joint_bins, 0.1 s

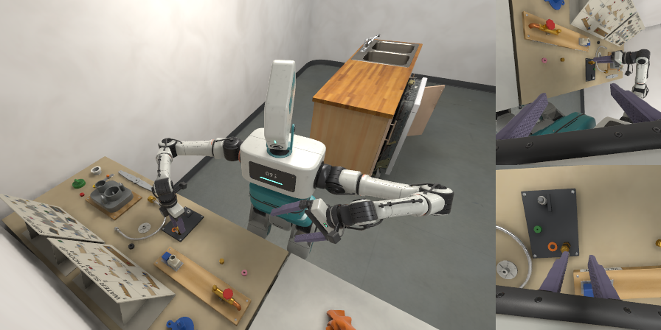R joints 87 70 -81 114 92 -96 -121, 403 -333 95, 0 1 -100, 27 96 1, 40. L joints -20 105 46 124 150 -63 47, 332 143 315, 8 -78 -63, 8 -62 78, 128. Torso joints 347. Base. Camera 825 302 1033, -65 -39 -65, -48 88 -5

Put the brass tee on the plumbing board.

125 134 128 128 128 131 113 80 128 128 128 128 128 128 128 255 128 128 128 128
